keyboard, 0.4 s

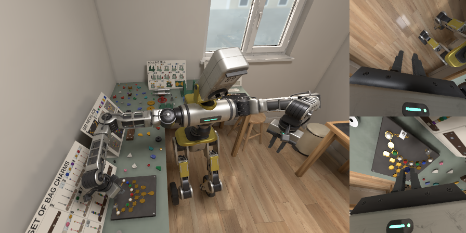R -269 759 379, 23 94 26, -76 0 65, 14. L 441 559 469, -1 100 0, -66 -1 75, 24. Base. Camera 877, -1 63 78, 100 1 0

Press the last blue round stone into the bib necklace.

R> d5 f13 s27 q9 x14
